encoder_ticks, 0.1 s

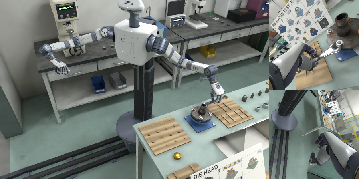R joints 17 65 -5 92 -74 99 76, 439 -420 994, 24 9 -97, -36 93 -1, 22, tips 16 21 107, 17 72 108, 7 44 74, -10 40 66, -22 39 60. L joints -47 8 83 114 51 -70 -1, 26 657 903, -1 0 -100, -50 -87 1, 14, tips 14 -33 124, 24 -62 125, 6 -63 125, -10 -43 56, -22 -42 51. Torso joints 750. Base. Camera 1307 774 1906, -67 -41 -61, -52 85 -1
2241,2792,1994,3096,1207,3180,2916,22,16,21,107,17,72,108,7,44,74,-10,40,66,-22,39,60,1511,2144,2995,3340,2626,1254,2035,14,14,-33,124,24,-62,125,6,-63,125,-10,-43,56,-22,-42,51,750,0,0,2048

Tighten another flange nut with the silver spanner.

2240,2792,1995,3096,1208,3180,2915,22,16,22,107,17,73,108,7,44,74,-10,40,66,-21,39,60,1502,2138,3007,3331,2649,1260,2016,0,19,-54,116,21,-51,121,6,-52,120,-10,-43,56,-21,-41,51,750,0,0,2048
